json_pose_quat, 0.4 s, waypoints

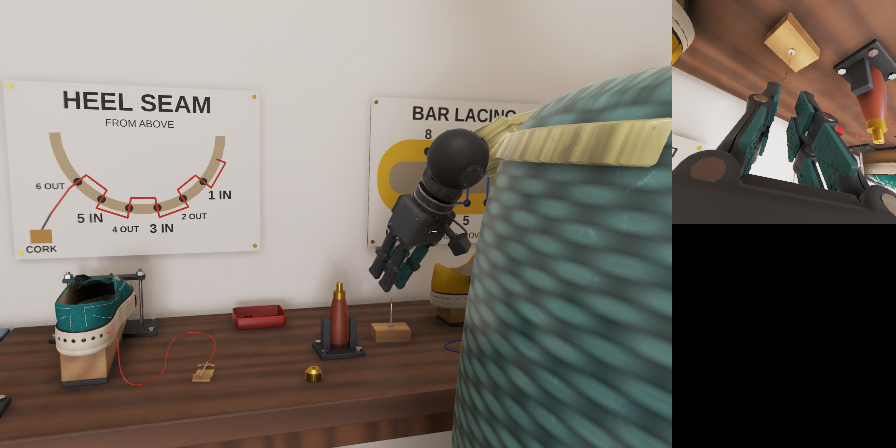R 617 -4 114, 53 21 -82, -38 92 0, 19. Camera -180 319 315, 95 -27 -14, -27 -96 2
{"arm": {"position": [0.617, -0.004, 0.114], "rotation": [0.291, -0.186, 0.937, 0.056], "gripper": 0.019}}

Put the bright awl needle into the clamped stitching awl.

{"arm": {"position": [0.624, -0.006, 0.055], "rotation": [0.290, -0.179, 0.939, 0.051]}}
